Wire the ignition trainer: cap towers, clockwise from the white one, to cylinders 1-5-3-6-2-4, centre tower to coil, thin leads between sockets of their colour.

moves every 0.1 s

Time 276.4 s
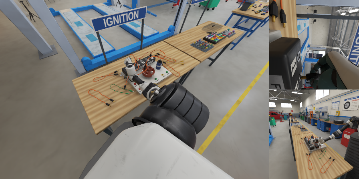C555 R489654441540554574424476560003t510535623i516560626m506545562r490544555l477542550e525614324 E448555

R500501498
R500500498
R500501498t506519494i504479492m500500501l501500501
Rt506523491i505475489r500500501
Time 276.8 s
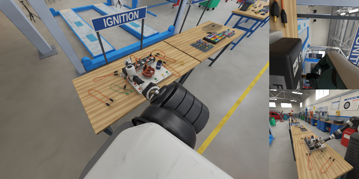C555 R489655441540554574424475560003t511534623i516560626m506545562r490543555l478542550e525614324 E448555

Rt507527489i506471487
Rt507529486i505468483
Rt508533484i507465481
Rt509536481i508462477
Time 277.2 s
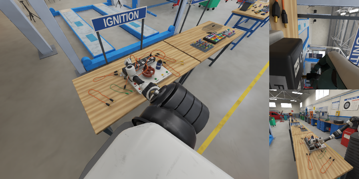C555 R489655441540554574424476560002t510536623i517559626m506545562r490543556l478542551e525614324 E448555

R502499497t509530485i506466482
R504500495t509528487i505468484
R505502495t510531485i507465481
R504504496t510534482i508461477
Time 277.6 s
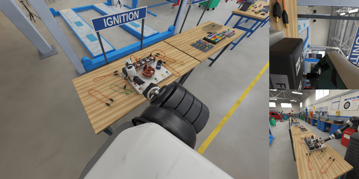C555 R490656441540554574424475559002t510536622i516560626m506545562r490543556l478542551e526614324 E448555

R503506497
R503507497t509534482
R504508497499500500500
R504509497
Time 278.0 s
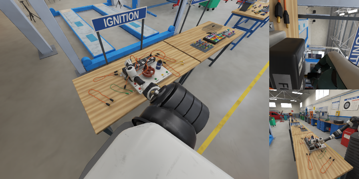C555 R490656441540554575423474559000t509538621i515561626m506545563r490543556l478542551e526614325 E448555

R504509496t510531484i509458476
hold
hold
R502501498t508526488i507462481
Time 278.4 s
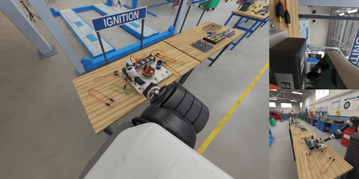C555 R490657441539554575423474559000t510539621i515562626m506545563r490543556l478542551e526614324 E448555

R501498498t504511496i503483494
R500497498t499500500i500501500
R501497498t499498500i499503500
R501494498t499496500i499505500
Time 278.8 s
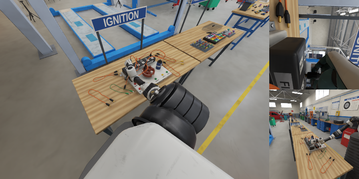C555 R490657440540555574423475560004t510536622i515565627m506545563r490543556l478542551e526614323 E448555

R500491499t502490501i499507499m500498503r500498503l501498502
R500490500t504491502i500505498m500499503r500499503l500499502
R500490500t504493502i500502499m500500506r500498507l500499504
R500490500t503497501i500498499m500500506r500500504l500499503
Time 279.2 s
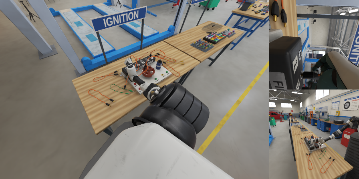C555 R490654441540555574423476560016t513527624i515570625m506544567r490541561l478541554e527614323 E448555

R500490500i500498500m500500506r500499503l501497504
Ri500498500m500500502r500500502l501498503
Rm500500502l501499504
Rm500500502r500500502
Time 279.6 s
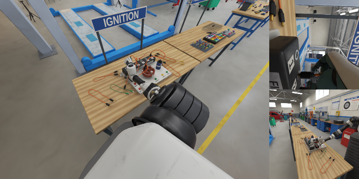C555 R490652441540554574423476560015t514526624i515569625m506544571r490541564l479538558e527614323 E448555

Rt501499501r500500502
Rm500500502
Rm500500502r500499501
R499497499
R499496499
hold
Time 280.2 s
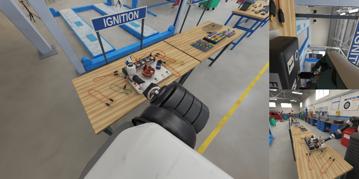C555 R490652441540554574423475560016t515525625i515569625m506544574r490540566l479539560e527614324 E448555

hold
hold
Rt500506500i500495500
R499497498
Rt500506500i500495500
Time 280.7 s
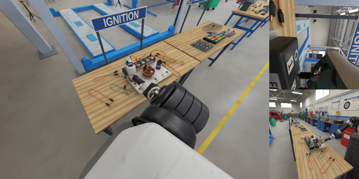C555 R490652441540554574424476560010t515529625i515565625m506544574r490540566l479539560e527614323 E448555

Rt500506500i500495500
Rt500505500i501495500
Rt500501499i501495500
hold
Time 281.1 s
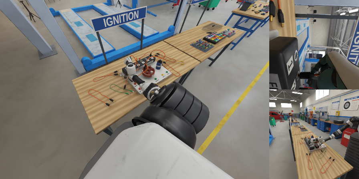C555 R490652441540554574424475560004t515533625i516561626m506544574r490540566l479539560e527614323 E448555

Rt501512496i501490496m500500499r500500499l500501499
Rt502523492i503481492m500500497r500500497l500500498
Rt504530488i505474488l501500497
Rt504528488m500500497r500500497l501500497
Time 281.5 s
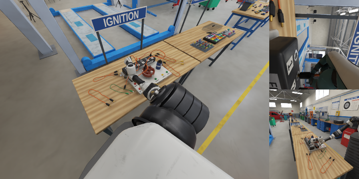C555 R490652441540554574424476560000t513537624i516558625m506544572r491540564l479539558e527614323 E448555

Rt504523490i504478490m500500497r500500497
Rt505519493i504481492m500500497l500500497
Rt504511497i502489496m500500497r500500497
Rt504514495i500485494m500500497l500500498
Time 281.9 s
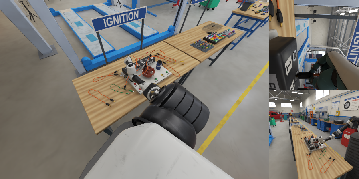C555 R490651441540554574424475559000t513539623i520558625m506544568r491540560l479539554e527614324 E448555

R501502498t504518493i498481492m500500497r499500497l500501498
R502503498t505523490i502477489m500500497r499501498
R502504497t507525489i505474488m500500497l500501498
R502507497t508528487i506471486r500501499
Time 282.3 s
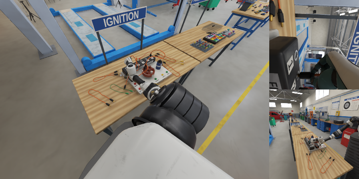C555 R490652442540554574423475559000t510540623i516558625m507544564r490541558l479540552e527614324 E448555

R501509497t508529486i506470484m500501498r500501499l500501499
R501511496r500501499
R502513496t509528486i506468483r500501499l500501499
R502515496
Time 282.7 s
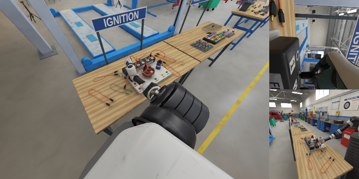C555 R490653442540553575424474559000t508542622i516559625m507545563r490542557l478541551e527614325 E448555

R502517496
R502519496i507467483r500501499
hold
hold
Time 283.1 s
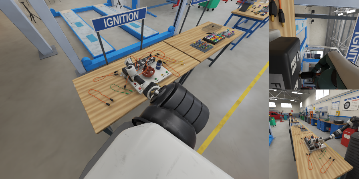C555 R490653443539552576424473559000t507544621i515561626m507545563r490543556l478541551e526613327 E448555

hold
R504518495496500498500
R506519494495500498500
R506521494495500498500
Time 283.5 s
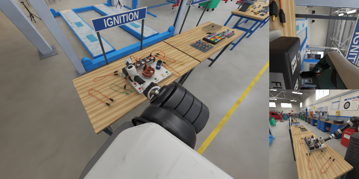C555 R490653442539553575423474558000t507545621i515562626m507545563r490543556l478541551e527614326 E448555

R505522494
R505522494
hold
hold
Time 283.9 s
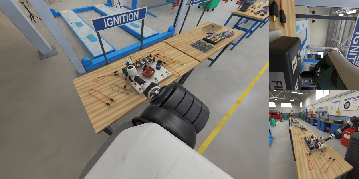C555 R490653442539553575423474558000t507546621i515563626m507545563r490543556l478541551e527614326 E448555

R508523494
R510523493495501498500
R509523495
R507523497
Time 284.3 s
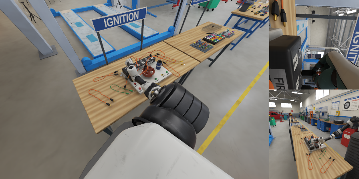C555 R492654442539553575423474559000t509548620i515566626m507545563r490543556l478541551e529614326 E448555

R504523498
R501521497
R500519494
R500519493
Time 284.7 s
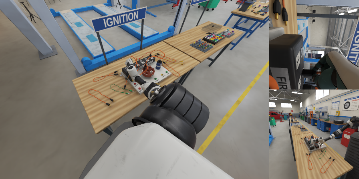C555 R492655442540553575424474559000t509548620i515566626m507545563r490543556l478541551e527614326 E448555

R501519492
R502519492
R503520492
R504520493
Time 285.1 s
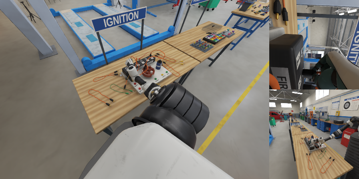C555 R492655441540553575424474559000t509549620i514566627m507545563r490543556l478541551e528614325 E448555

R502520494
R501520495
hold
hold
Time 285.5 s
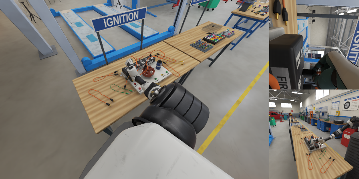C555 R492655442540553575424474559000t509549620i515566627m507545563r490543556l478541551e528614326 E448555

R501508497t509519490
R500498498t508510495i506469488m500500502r500499502l500499501
R500497499t506491502i502488496m500499503r500498506l501499503
Rt504479504i500503499m500499510r500497507l501498507
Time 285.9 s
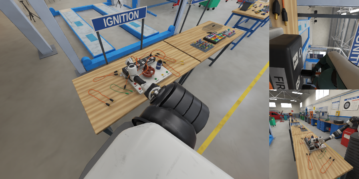C555 R492654440540555573423477560000t512543621i515563626m507544565r490541559l478540553e529614323 E448555

Rt504479503i500506499m500499506r500499508l501499505
Rt504480503i500507500r500500506l500499503
R500498497t501492501i500504500m500500502r500501505l500500502
Rt500499500
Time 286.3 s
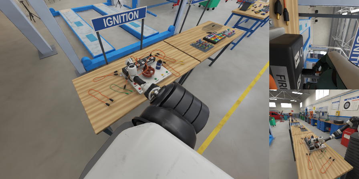C555 R492655440540555573423477560020t516522625i515571625m507544571r490540567l479539558e528615323 E448555

Rr499500502l500500502
Ri500499500m499500502
Ri500498500l500500501
R499497499r500500499
Ri500498500m500500501
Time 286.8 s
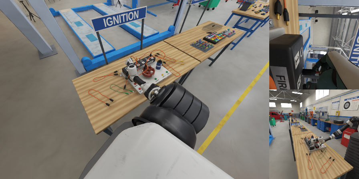C555 R492655440541556573423478560018t515524624i515570626m506543573r490540568l478539559e528615323 E448555

Rr500500498
hold
Rr500500499
R499492496
R496483491
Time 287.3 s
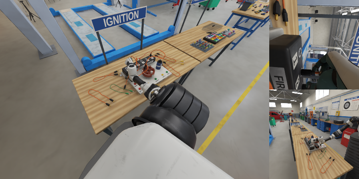C555 R492653439540556573423477560017t515524624i515569626m506543574r490540566l478539559e528615322 E448555

R491474483500500499500
R486469475499500498500
R481473466496498495500
R477481459493497490500
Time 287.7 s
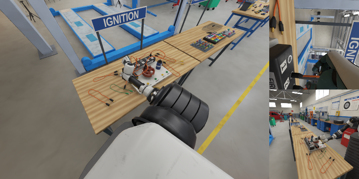C555 R485642428542556571421484559017t515524624i515569626m506543574r490540566l478539559e532618317 E448555

R478487453491495485500
R483491449488494481500
R494494446487494480500
R506495444489494483500
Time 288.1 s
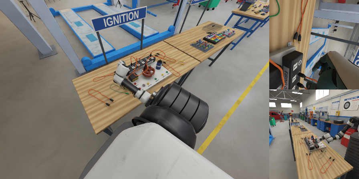C555 R481639406550556566416515552017t515524624i515569626m506543574r490540566l478539559e530624309 E448555

R517497445491495486500
R524499447491496486500
R530502450489495483500
R535506454486494479500
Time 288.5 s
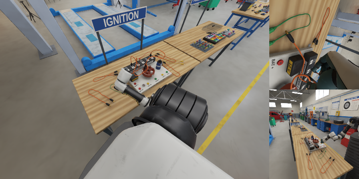C555 R492640384557553563418541540017t515524624i515569626m506543574r490540566l478539559e539627299 E448555

R539512463485493477500
R544520473484493475500
R546525483484493475500
R544526492485493477500
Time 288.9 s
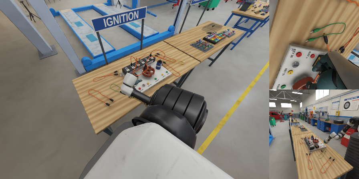C555 R511649374567545559435574518017t515524624i515569626m506543574r490540566l478539559e552624297 E448555

R537523497488494482500
R529518498492496487500
R518511498495498492500
R507504499
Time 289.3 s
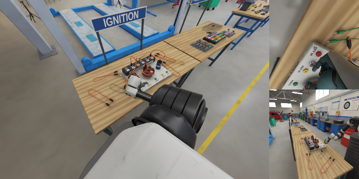C555 R522656373571539558448585506017t515524624i515569626m506543574r490540566l478539559e559620298 E448555

R500500499
hold
hold
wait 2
R498499501
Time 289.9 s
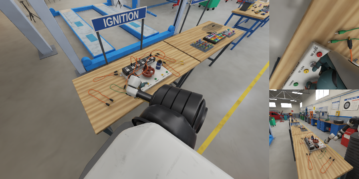C555 R522656373571539558448585506017t515524624i515569626m506543574r490540566l478539559e560619298 E448555

R498500501
hold
hold
hold
B499499503
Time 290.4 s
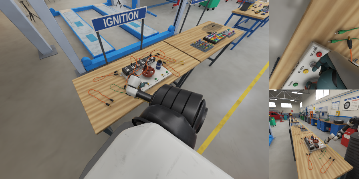C555 R522656373571539558448585506017t515524624i515569626m506543574r490540566l478539559e559620298 E448555

B498495510
B496490522
B494484534
B492479545
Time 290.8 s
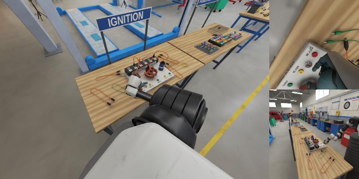C555 R522656374571539558448585506017t515524624i515569626m506543574r490540566l478539559e560620301 E448555

B490475553
B488471562
B488467569
B487465574
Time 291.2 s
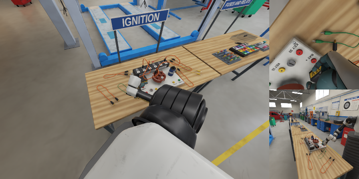C555 R522656374571539558448585506017t515524624i515569626m506543574r490540566l478539559e560620299 E448555

B487464577
B487463580
B487463580
B487464576
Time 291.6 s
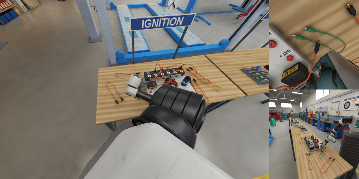C555 R521656373571539558448585506017t515524624i515569626m506543574r490540566l478539559e559620301 E448555

B487465573
B488469567
B489472561
B491476552
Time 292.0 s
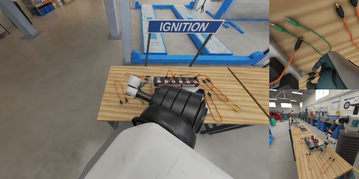C555 R521656373571540558448585506017t515524624i515569626m506543574r490540566l478539559e558620297 E448555

B493480542
B494486531
B496491519
hold
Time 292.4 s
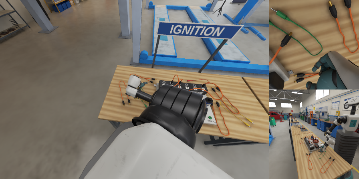C555 R521656372571540558448585506017t515524624i515569626m506543574r490540566l478539559e558620297 E448555

hold
hold
hold
hold
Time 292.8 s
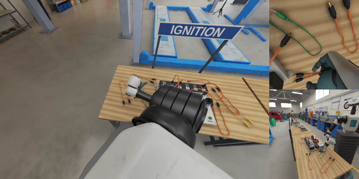C555 R522656373571539558448585506017t515524624i515569626m506543574r490540566l478539559e559620298 E448555

hold
hold
hold
hold
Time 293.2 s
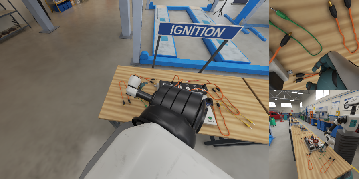C555 R522656373571539558448585506017t515524624i515569626m506543574r490540566l478539559e559620298 E448555

R489498506499501501500
R478498514499501503500
R468498521498502504500
R461499524497502505500
